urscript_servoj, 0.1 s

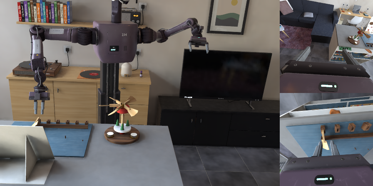R joints 78 106 -108 106 -40 -10 103, 352 -551 91, 34 -11 -93, 30 95 0, 26. L joints 104 138 -72 108 -76 41 -122, 274 550 421, 79 -30 -53, -32 -94 5, 110. Torso joints 891. Base. Camera 2029 -567 855, -87 34 -36, 34 94 5
servoj([1.3675, 1.8492, -1.8931, 1.8529, -0.6966, -0.1779, 1.7985]) # right
rq_move(195) # right
servoj([1.8157, 2.4164, -1.2508, 1.8933, -1.3216, 0.7142, -2.1286]) # left
rq_move(0) # left
set_torso([0.891])
set_base([0.000, 0.000, 0.0000])

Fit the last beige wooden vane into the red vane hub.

servoj([1.3552, 1.8519, -1.9128, 1.8247, -0.6626, -0.1585, 1.7869]) # right
set_base([0.000, 0.000, 0.0001])
